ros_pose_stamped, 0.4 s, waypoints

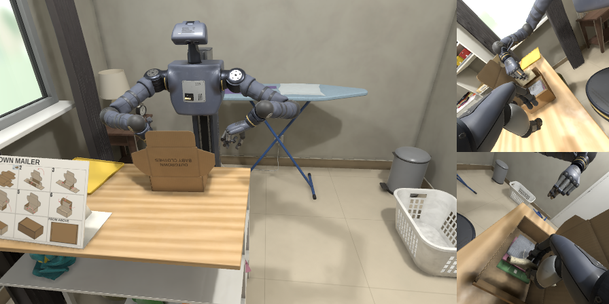R 524 -41 109, -1 0 -100, -5 100 0, 10, tips 13 31 123, 23 55 125, 5 56 125, -10 43 56, -22 41 51. L 467 243 172, 1 -17 -98, -5 98 -17, 26, tips 15 -26 124, 23 -67 125, 6 -67 125, -10 -40 66, -21 -39 60. Base. Camera 1597 385 745, -87 -13 -47, -12 99 -3
right_pose: {position: {x: 0.5237, y: -0.0410, z: 0.1089}, orientation: {x: 0.025, y: -1.000, z: -0.001, w: 0.003}}
right_gripper: {position: 0.0097}
right_thumb: {thumb_x: 0.0132, thumb_y: 0.0312, thumb_z: 0.1231}
right_index: {index_x: 0.0228, index_y: 0.0555, index_z: 0.1250}
right_middle: {middle_x: 0.0049, middle_y: 0.0563, middle_z: 0.1248}
right_ring: {ring_x: -0.0099, ring_y: 0.0432, ring_z: 0.0561}
right_little: {little_x: -0.0217, little_y: 0.0414, little_z: 0.0507}
left_pose: {position: {x: 0.4667, y: 0.2426, z: 0.1721}, orientation: {x: -0.028, y: 0.996, z: -0.087, w: 0.003}}
left_gripper: {position: 0.0262}
left_thumb: {thumb_x: 0.0152, thumb_y: -0.0258, thumb_z: 0.1241}
left_index: {index_x: 0.0231, index_y: -0.0668, index_z: 0.1255}
left_middle: {middle_x: 0.0063, middle_y: -0.0673, middle_z: 0.1249}
left_ring: {ring_x: -0.0100, ring_y: -0.0405, ring_z: 0.0660}
left_little: {little_x: -0.0213, little_y: -0.0388, little_z: 0.0598}
base: {forward: 0.0000, left: 0.0000, turn_left: 0.000}

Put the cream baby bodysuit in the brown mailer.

right_pose: {position: {x: 0.5225, y: -0.0229, z: 0.0858}, orientation: {x: 0.025, y: -0.999, z: -0.038, w: 0.001}}
right_gripper: {position: 0.0000}
right_thumb: {thumb_x: 0.0175, thumb_y: 0.0574, thumb_z: 0.1129}
right_index: {index_x: 0.0198, index_y: 0.0395, index_z: 0.1180}
right_middle: {middle_x: 0.0050, middle_y: 0.0416, middle_z: 0.1163}
right_ring: {ring_x: -0.0100, ring_y: 0.0434, ring_z: 0.0560}
right_little: {little_x: -0.0213, little_y: 0.0414, little_z: 0.0507}
left_pose: {position: {x: 0.4664, y: 0.2423, z: 0.1723}, orientation: {x: -0.028, y: 0.996, z: -0.087, w: 0.003}}
left_gripper: {position: 0.0263}
left_thumb: {thumb_x: 0.0155, thumb_y: -0.0264, thumb_z: 0.1245}
left_index: {index_x: 0.0231, index_y: -0.0670, index_z: 0.1255}
left_middle: {middle_x: 0.0063, middle_y: -0.0669, middle_z: 0.1252}
left_ring: {ring_x: -0.0100, ring_y: -0.0406, ring_z: 0.0656}
left_little: {little_x: -0.0209, little_y: -0.0387, little_z: 0.0594}
